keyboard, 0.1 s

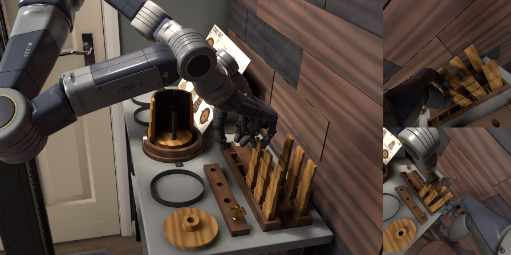R 93 429 695, 0 100 0, 84 0 54, 26, tips 15 26 124, 24 67 125, 6 67 125, -10 40 66, -21 39 59. L 189 552 892, 1 100 0, -97 1 -22, 7, tips 15 -34 125, 24 -56 126, 7 -56 126, -10 -41 66, -21 -39 60. Base. Camera 703, 1 50 87, 100 -3 0

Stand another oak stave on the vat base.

R> x1 L> x7 thumb 1 -7 -2 index 0 4 -1 middle -1 2 -2 ring 0 0 -1 little 0 0 -2
